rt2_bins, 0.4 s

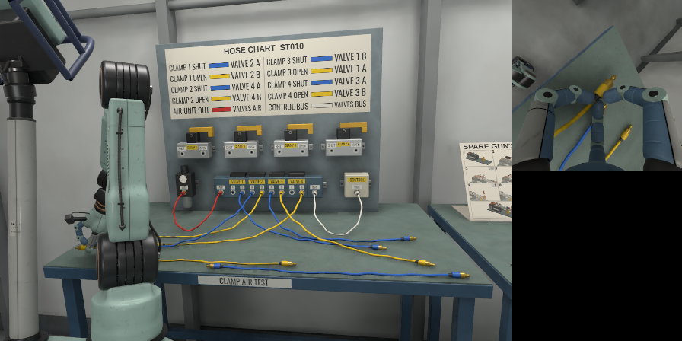R 236 287 36, 6 50 -86, 91 33 25, 10, tips 0 -12 131, 16 9 130, -6 5 132. Base. Camera -706 -402 463, 97 16 -19, 15 -99 -4

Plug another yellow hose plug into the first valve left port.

0 128 126 138 128 128 128 255 128 128 128 128 128 128 128 128 128 128 128 128
